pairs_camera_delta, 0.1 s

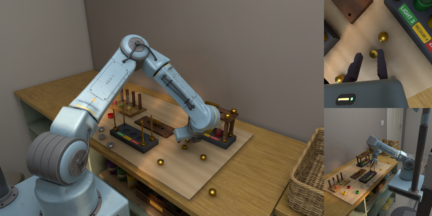R 109 124 984, -19 49 85, 94 -14 29, 37. Base. Camera 614, -1 -89 -45

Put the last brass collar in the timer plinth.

position x=+0 y=+1 z=+1 rotation rx=+0.1 ry=+0.0 rz=-0.1 | base forward=+0 left=+0 turn_left=+0.0
